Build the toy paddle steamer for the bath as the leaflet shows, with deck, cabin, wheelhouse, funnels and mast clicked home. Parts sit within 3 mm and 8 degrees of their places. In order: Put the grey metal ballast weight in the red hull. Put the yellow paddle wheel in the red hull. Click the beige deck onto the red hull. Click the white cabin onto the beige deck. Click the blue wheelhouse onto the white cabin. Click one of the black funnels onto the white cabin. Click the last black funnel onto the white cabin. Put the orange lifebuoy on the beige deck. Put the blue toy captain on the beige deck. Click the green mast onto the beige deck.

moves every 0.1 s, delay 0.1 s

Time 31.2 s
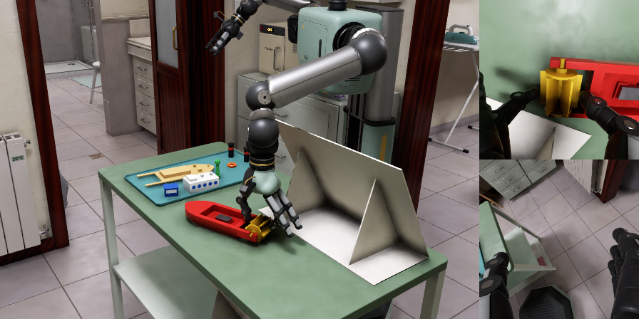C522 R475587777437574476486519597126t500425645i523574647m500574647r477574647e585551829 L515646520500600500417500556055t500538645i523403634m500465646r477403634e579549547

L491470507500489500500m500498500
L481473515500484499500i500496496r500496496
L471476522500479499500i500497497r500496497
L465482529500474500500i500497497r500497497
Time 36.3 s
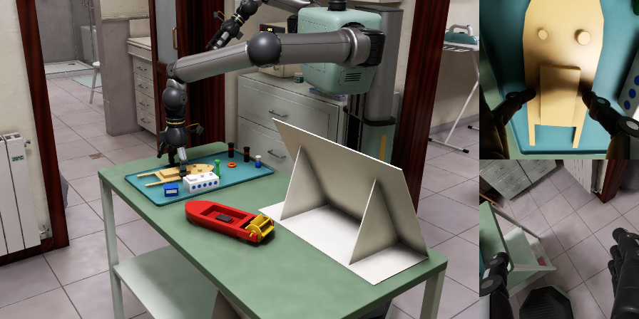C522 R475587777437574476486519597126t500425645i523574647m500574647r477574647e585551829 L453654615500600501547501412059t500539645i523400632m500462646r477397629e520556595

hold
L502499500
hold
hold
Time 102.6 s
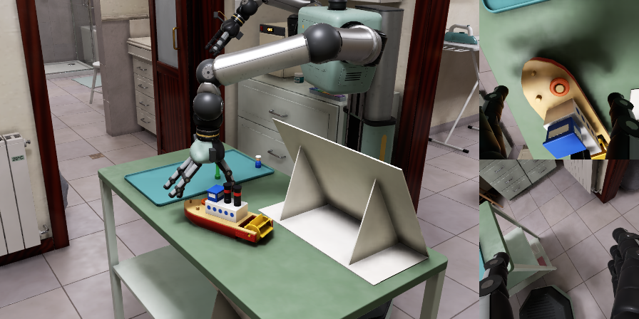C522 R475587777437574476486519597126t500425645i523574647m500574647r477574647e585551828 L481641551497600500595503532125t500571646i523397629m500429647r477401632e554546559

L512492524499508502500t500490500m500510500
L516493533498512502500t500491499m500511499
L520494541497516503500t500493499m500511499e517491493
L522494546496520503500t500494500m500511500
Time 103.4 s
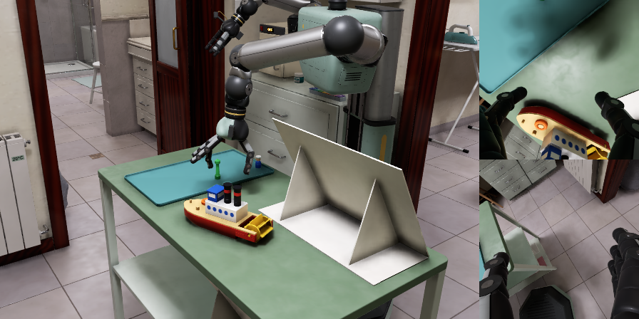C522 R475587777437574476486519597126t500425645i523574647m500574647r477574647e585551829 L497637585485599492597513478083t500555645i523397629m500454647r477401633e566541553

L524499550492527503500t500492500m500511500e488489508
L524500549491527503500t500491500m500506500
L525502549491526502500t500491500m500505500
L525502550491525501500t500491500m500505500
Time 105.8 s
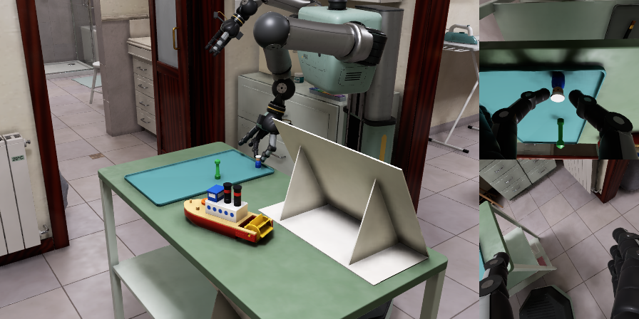C522 R475587777437574476486519597126t500425645i523574647m500574647r477574647e585550829 L520651634468593481548499412017t500519645i523397629m500484647r477402633e524542591

Lt500493498i500505504m500510497r500498498e500500501
L502500499t500498499i500499500m500503499r500496496
Lt500495499i500501501m500507498r500497497
Lt500492497i500505504m500511496r500499500
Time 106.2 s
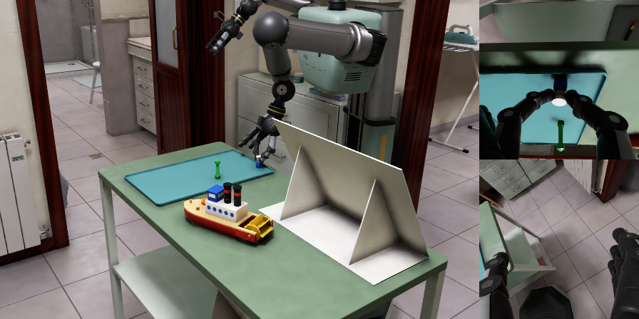C522 R475587777437574476486519597126t500425645i523574647m500574647r477574647e585551829 L520651634468593481548499412012t500516645i523399630m500487646r477403634e524542591

Lt500491497m500513495r500503502
Li500506505r500505504
Li500506505r500507505
Li500507505m500513495r500507504
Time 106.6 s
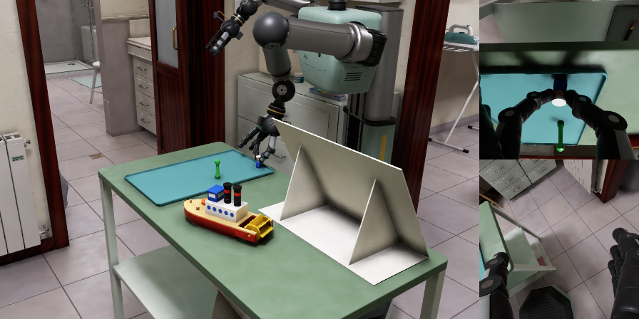C522 R475587777437574476486519597126t500425645i523574647m500574647r477574647e585551829 L520651634468593481548499412010t500515644i523405636m500488646r477407637e524542591

L500494498500498501500r500505503e500489503
L499485496500496501500t500491497i500505503r500505503e503474506
L495479489500493500500i500505503r500507504e512468495
L490476480500490500500i500506503e521472479
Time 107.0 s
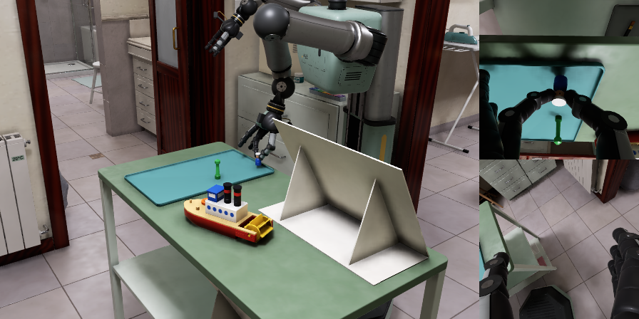C522 R475587777437574476486520597126t500425645i523574647m500574647r477574647e585551829 L519646632469593479553499415010t500515645i523412640m500488646r477414641e526534592

L485476469500487500500e528477469
L481478461500484499500i500504502m500514494r500503501
L479482457500482499500i500504502
L478485456499481499500i500504502r500503501
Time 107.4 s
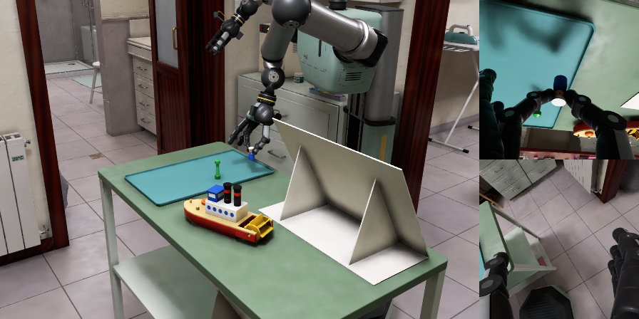C522 R475587777437574476486519597126t500425645i523574647m500574647r477574647e585551829 L511637616475593473571499430010t500515645i523418643m500488646r477420644e539527578

L478487455499480499500
L478488455499479498500
L478490453499477499500e510498492
L478492452499476500500
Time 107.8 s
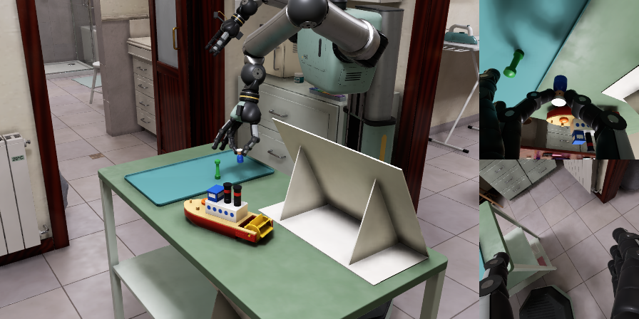C522 R475587777437574476486519597126t500425645i523574647m500574647r477574647e585551829 L501632597487593466589496456009t500515645i523421645m500488646r477421645e546526571

L477493453499475500500
L478495454500474500500
L478496454499473501500
L478497452499472502500
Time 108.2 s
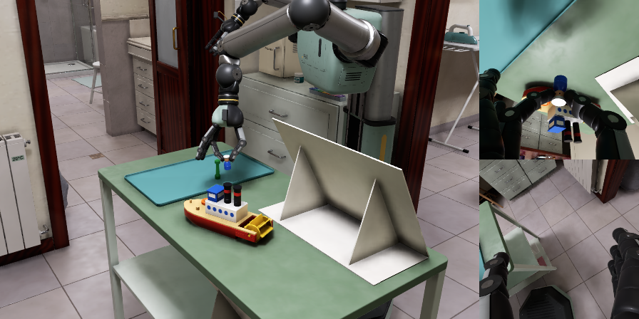C522 R475587777437574476486519597126t500425645i523574647m500574647r477574647e585551829 L491630577502593463600496493009t500515645i523421645m500488646r477421645e545529570

L478498452499473502500e486510508
L478500452499474502500e483512511
L478502453499476502500e478518514
L479504455499479502500e475523517
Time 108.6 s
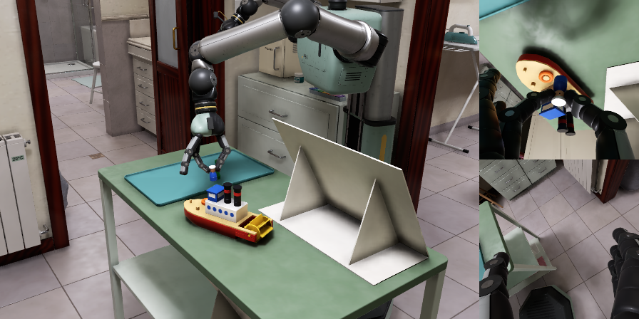C522 R475587777437574476486519597126t500425645i523574647m500574647r477574647e585551828 L481631556514593466595498532009t500515645i523421645m500488646r477421645e538535575

L482507460498483501500e475525521
L486510467499487501500
L490512477499491501500
L495514487499495501500
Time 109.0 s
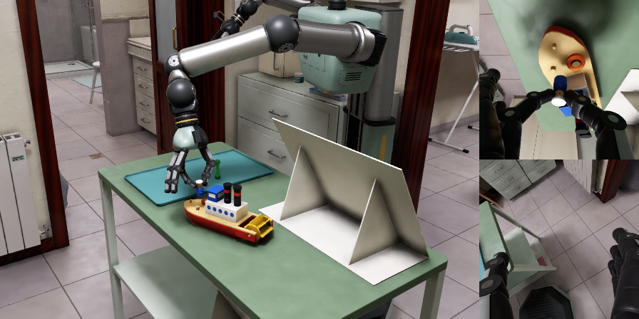C522 R475587777437574476486519597126t500425645i523574647m500574647r477574647e585551828 L475635542521593469586498552009t500515645i523421645m500488646r477421645e528546583

L499511494
hold
hold
L501499500
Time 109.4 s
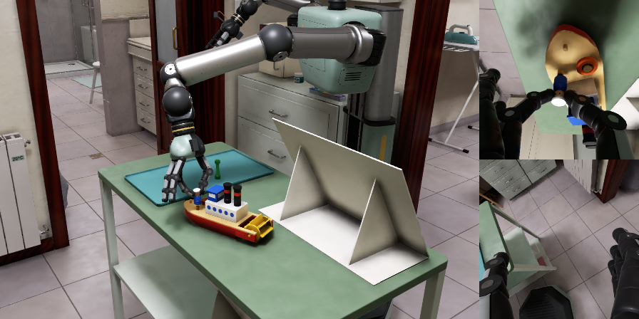C522 R475587777437574476486519597126t500425645i523574647m500574647r477574647e585551828 L474638541521593469585499553009t500515645i523421645m500488646r477421645e527549585

hold
hold
L502501500499500501500
L503502500498500504500
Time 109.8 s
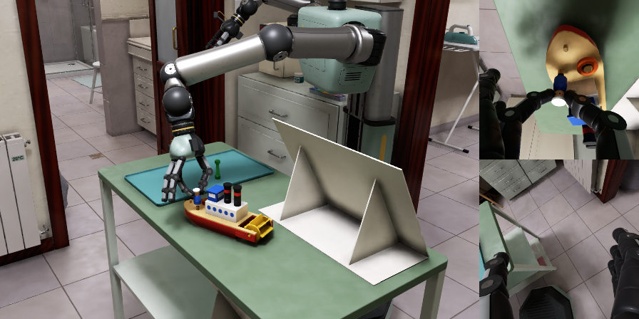C522 R475587777437574476486519597126t500425645i523574647m500574647r477574647e585551828 L474638541520593468585500553009t500515645i523421645m500488646r477421645e527549584

L503503501498500504500
L502503501
L501504500500500501500
L501505500
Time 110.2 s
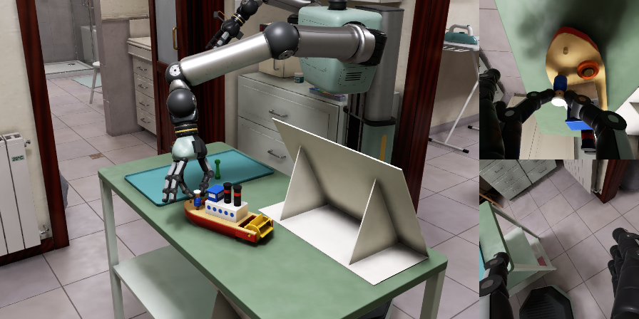C522 R475587777437574476486519597126t500425645i523574647m500574647r477574647e585551828 L474640541517593466585504553009t500515645i523421645m500488646r477421645e530548581

L501505500
L502504500
L502504499
L502505499
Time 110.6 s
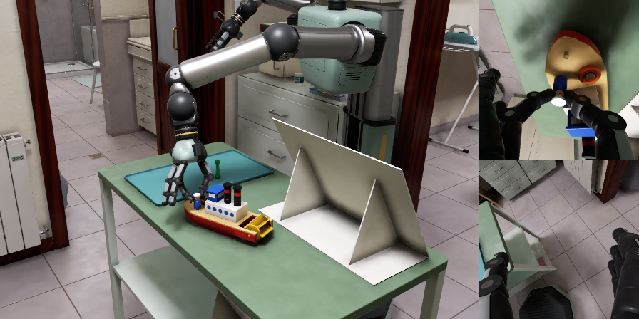C522 R475587777437574476486519597126t500425645i523574647m500574647r477574647e585551828 L474642541516593466585504553009t500515645i523421645m500488646r477421645e530549580

L501505500
L501504500
L501499500
hold
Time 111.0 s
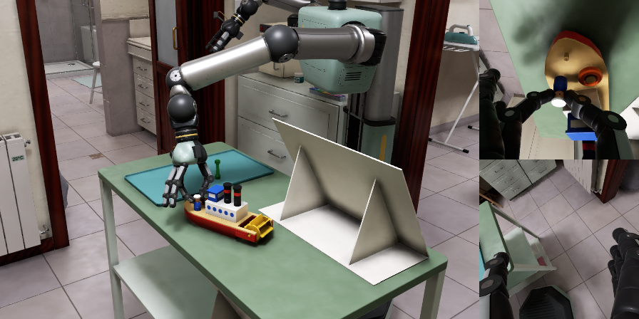C522 R475587777437574476486519597126t500425645i523574647m500574647r477574647e585551828 L474643541516593466585504553009t500515645i523421645m500488646r477421645e529550581

hold
hold
hold
hold
Lt500496498i500501500m500507497
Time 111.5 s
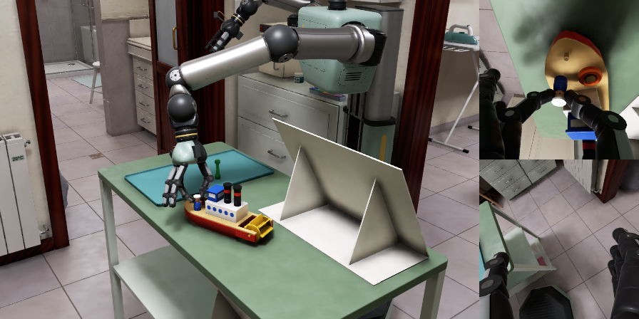C522 R475587777437574476486519597126t500425645i523574647m500574647r477574647e585551828 L474643541516593466585504553009t500515645i523421645m500488646r477421645e529550580

L502499500t500499500i500501500m500501500
Lt500501500i500499500m500499500
Li500499500
Lt500501500m500500499
Lt500502500m500499500
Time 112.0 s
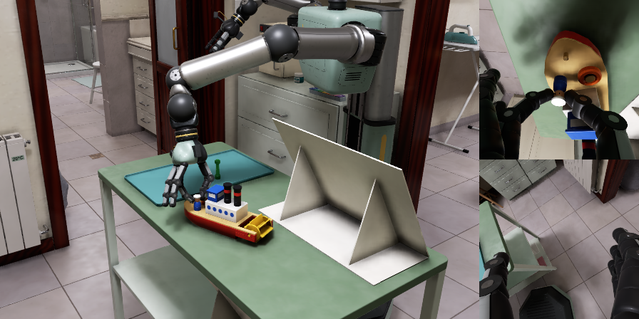C522 R475587777437574476486519597126t500425645i523574647m500574647r477574647e585551828 L474643541516593466585504553013t500516645i523420645m500486647r477421645e530549580

Lt500505500i500499499m500495500r500498499
Lt500510500i500488493m500491500r500488493
Lt500511500i500486492m500489500r500483491
L501498500t500512500i500486492m500488500r500484490
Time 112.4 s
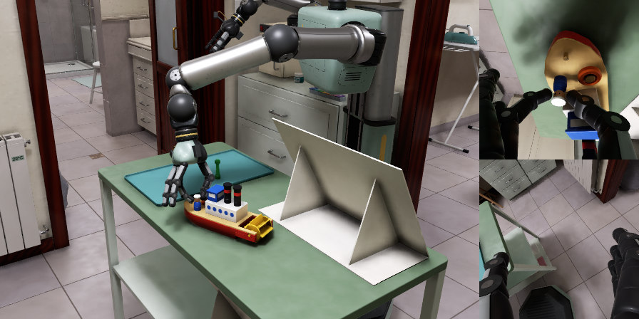C522 R475587777437574476486519597126t500425645i523574647m500574647r477574647e585551828 L474643541516593466585504553024t500522645i523415642m500480646r477416642e530549580

L501490500i500487491m500491500r500487491
L502480500500501500500i500491492r500492493
L503475504500504500500r500494495
L503475511500509500500i500496496
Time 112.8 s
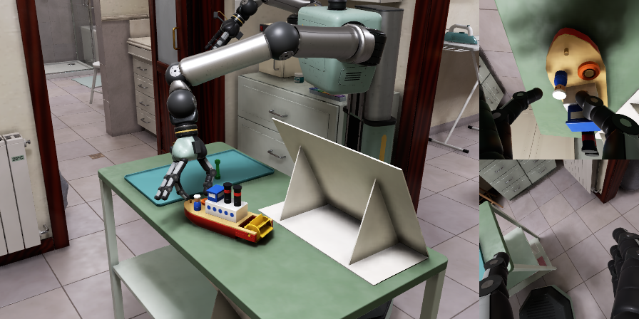C522 R475587777437574476486519597126t500425645i523574647m500574647r477574647e585551828 L474637541516593466585504552044t500531645i523401633m500470646r477400632e531545579

L505478522501514500500t500501500i500498498
L507482532501518500500i500495496r500499499
L508487542501522501500i500498498e519475489
L508491548500526501500i500497498
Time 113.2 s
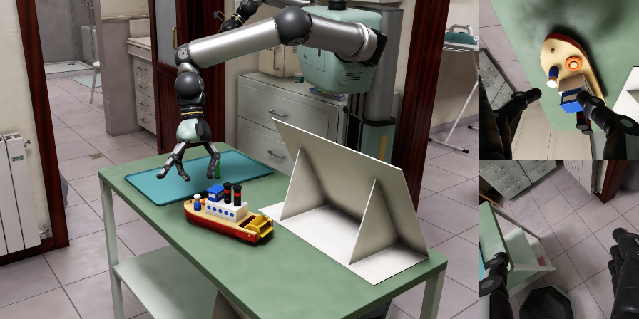C522 R475587777437574476486519597126t500425645i523574647m500574647r477574647e585551828 L476629552507593464595504531045t500532645i523402633m500470646r477398629e540533573

L510495547499527500500i500496496
L510499546499528500500i500496496
L509502545498528501500i500497497
L509503544497528501500e504490502
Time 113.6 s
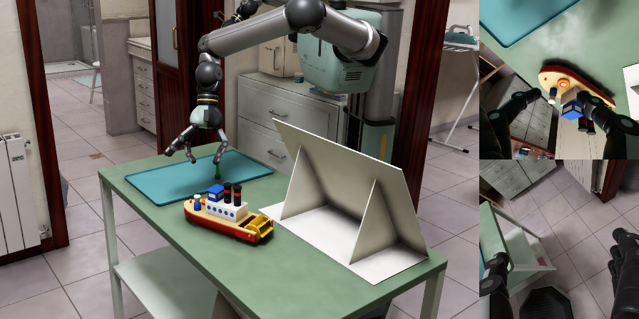C522 R475587777437574476486520597126t500425645i523574647m500574647r477574647e585550828 L479627573491592462599506490045t500532645i523399630m500470646r477398629e545528571

L510505543495528501500
L511506543494528501500
L511509544494527501500
L511512544493526502500
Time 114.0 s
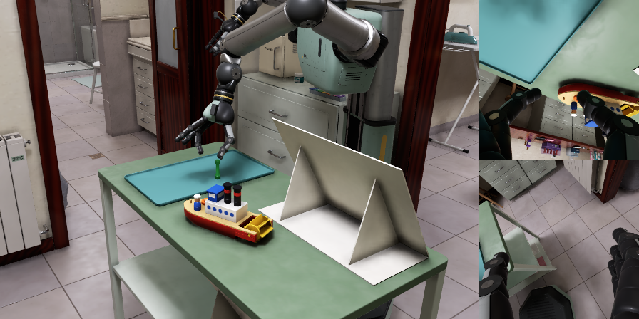C522 R475587777437574476486519597126t500425645i523574647m500574647r477574647e585551829 L483629592473589462586504449045t500532645i523398629m500470646r477398629e543526574

L510514541494522502500e480502520
L509515535495518501500
L507515524496512501500
L506515514497508501500
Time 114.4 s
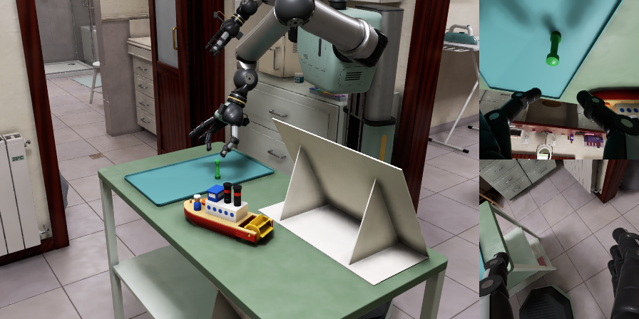C522 R475587777437574476486519597126t500425645i523574647m500574647r477574647e585550829 L486636609460585465566500425045t500532645i523398629m500469646r477398629e535528582

L503509505499504500500
hold
L501499499500500500500
hold
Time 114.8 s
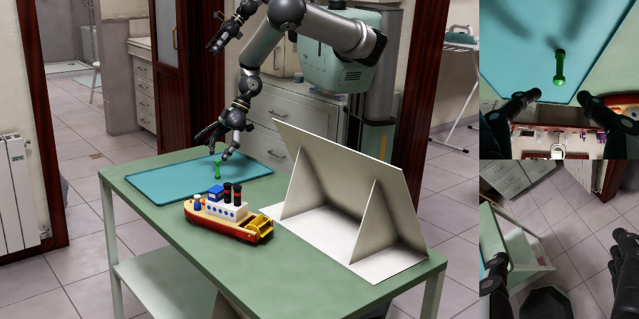C522 R475587777437574476486519597126t500425645i523574647m500574647r477574647e585550829 L487639611458584466563499422045t500532645i523398629m500470646r477398629e533529583

L501500500t500498500m500501500
L501506500t500495500m500505500
L500513500
L500519499t500495500m500505500
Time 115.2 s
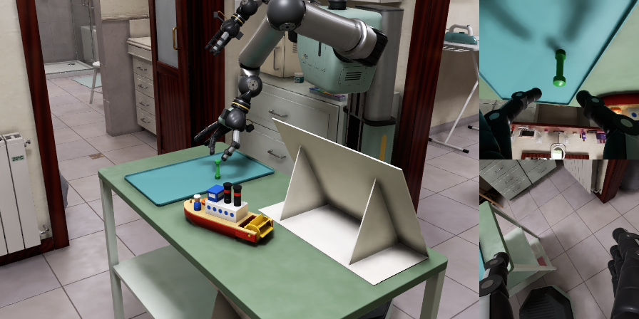C522 R475587777437574476486519597126t500425645i523574647m500574647r477574647e585550829 L487641611458584465563499422041t500530645i523398629m500472646r477398629e532531584

L501521499t500495500m500505500
L501517500t500495500m500505500e493511505
L501511500t500495500m500505500
L502506500t500495500m500505500
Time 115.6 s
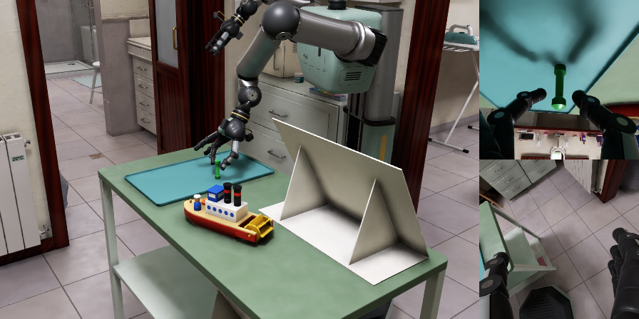C522 R475587777437574476486519597126t500425645i523574647m500574647r477574647e585551829 L486649611458584465563499422030t500525645i523398629m500477646r477398629e529536585

Lt500495500m500505500
Lt500495500m500505500
Lt500495500m500505500
Lt500495500m500505500
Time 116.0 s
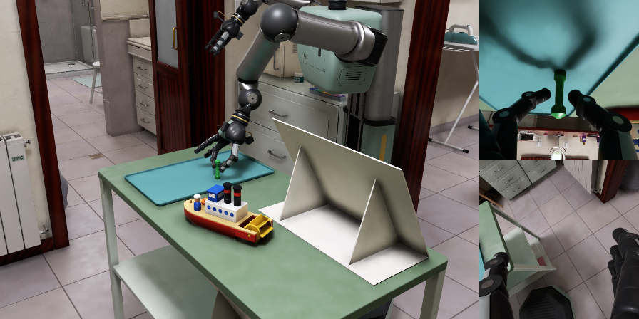C522 R475587777437574476486519597126t500425645i523574647m500574647r477574647e585551829 L487650611458584465563499422019t500519645i523398629m500483646r477398629e529537585

Lt500495500m500505500
Lt500495500m500505500
Lt500495500m500505500
Lt500495500m500505500
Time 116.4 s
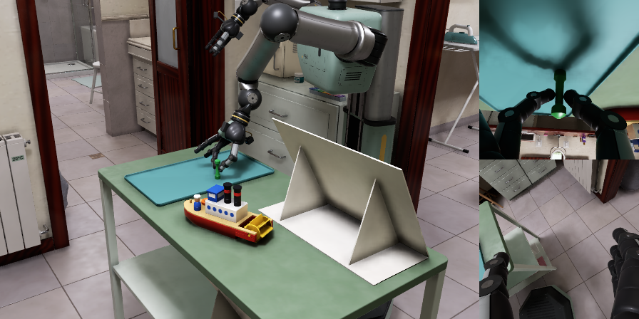C522 R475587777437574476486519597126t500425645i523574647m500574647r477574647e585551829 L487650611458584465563499422009t500514645i523398629m500488647r477398629e529537585

Lt500495498i500500501m500509497r500501501
L501499498t500485492i500504504m500524487r500504504
L499496492500499501500t500476486i500506505m500536476r500506505e506504489
L497492484t500474485i500508506m500538473r500506505e513507479
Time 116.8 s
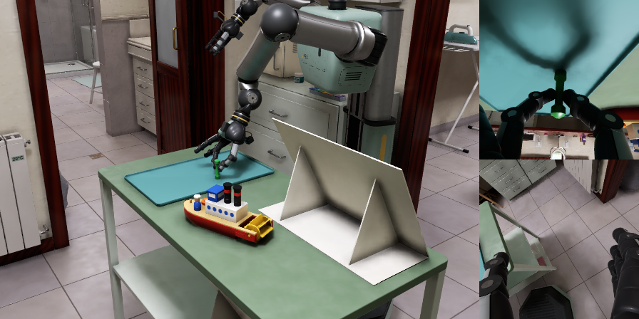C522 R475587777437574476486519597126t500425645i523574647m500574647r477574647e585550829 L487649611458584465563499422004t500512645i523399631m500490646r477399631e530537583

L495488475500497500500t500474485i500507505m500538473r500506505e518502476
L494486468500496500500i500507505r500506505e521495477
L491484462501494501500t500475486i500507504r500507505e524494476
L490483457501493502500i500507504e528503471
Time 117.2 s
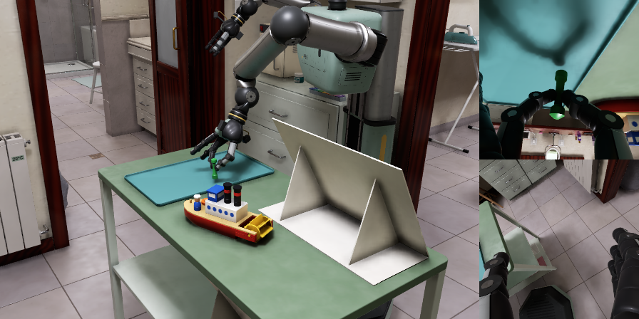C522 R475587777437574476486519597126t500425645i523574647m500574647r477574647e585551829 L483643597460584463568500426003t500511644i523409638m500490646r477407637e539536573

L490484455500493502500i500507504e527506473
L489485453500493501500i500507504r500504503e524503479
L488486453500495500500i500507504r500505503e523505481
L488487453499497500500i500507503e522509482
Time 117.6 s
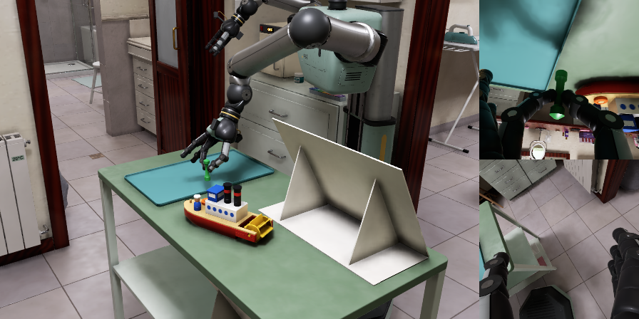C522 R475587777437574476486519597126t500425645i523574647m500574647r477574647e585551829 L478638580462584460574501433003t500511644i523416642m500490646r477411640e550539562

L489490453499498500500i500505502r500501500
L489493455500498499500r500501500
L490495461r500502501
L492498468499499500500r500504502e508511493
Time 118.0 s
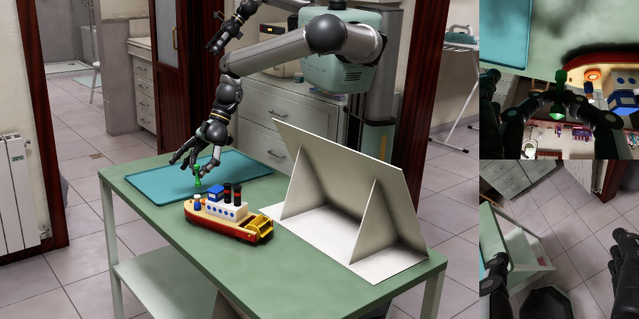C522 R475587777437574476486519597126t500425645i523574647m500574647r477574647e585551829 L473634560465584459576500435003t500511644i523422645m500490646r477415642e557541558

L495503477e504512495
L497506485500499500500e500509498
L499504492r500503501
hold
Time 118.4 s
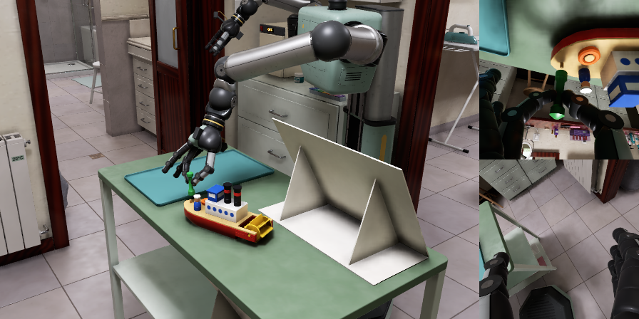C522 R475587777437574476486519597126t500425645i523574647m500574647r477574647e585551828 L470636551466584458577500436003t500511644i523422645m500490646r477419644e558545556

hold
Lm500539473r500502501
L501499500500500501500
L501501500501500503500
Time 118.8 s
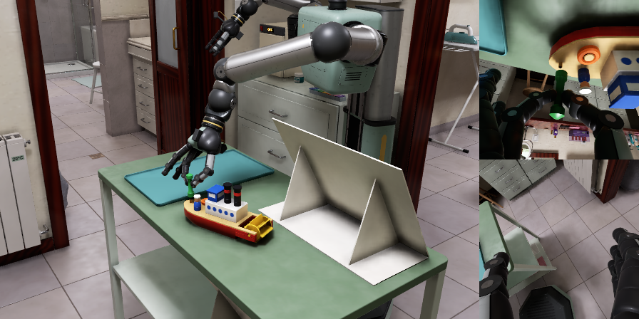C522 R475587777437574476486519597126t500425645i523574647m500574647r477574647e585551828 L470636551465584458577500436003t500511644i523422645m500490646r477422645e559545556

L502503500503500505500
L502504500
L502503500501500502500
L501504500
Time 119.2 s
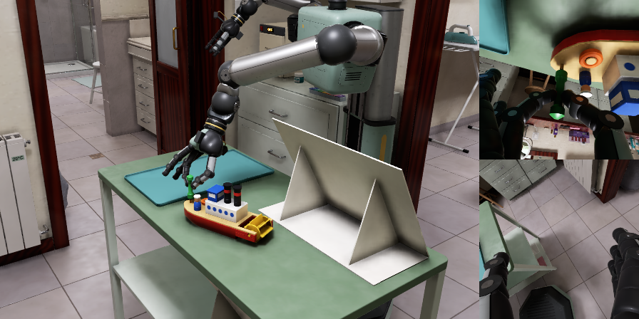C522 R475587777437574476486519597126t500425645i523574647m500574647r477574647e585551829 L471637551461583460577505436003t500511644i523422645m500490646r477422645e562547554

L501504500
L500504500
L501504500
L502504500
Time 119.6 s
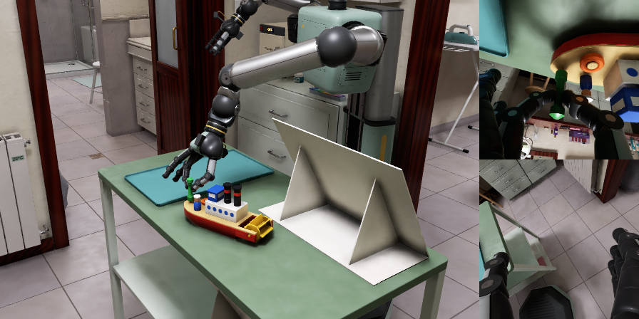C522 R475587777437574476486519597126t500425645i523574647m500574647r477574647e585551829 L470640551461583460577506436003t500511644i523422645m500490646r477422645e561548554

L501504500
L501505500
L501504500
L501506500
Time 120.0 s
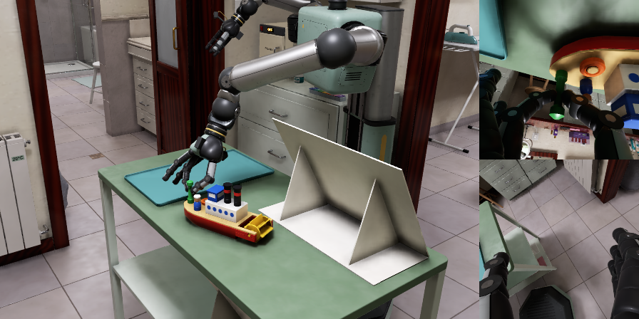C522 R475587777437574476486519597126t500425645i523574647m500574647r477574647e585551829 L470641551461583460577506436003t500511644i523422645m500490646r477422645e561549554

L501507500
hold
L500500499500500500500
L501500500
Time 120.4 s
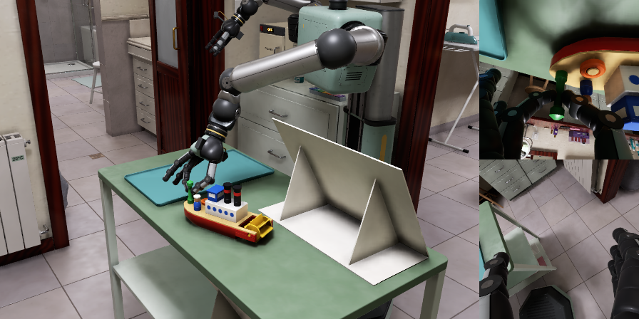C522 R475587777437574476486519597126t500425645i523574647m500574647r477574647e585550829 L470641551460583460577506436003t500511644i523422645m500490646r477422645e561549554

hold
L501501500
hold
hold
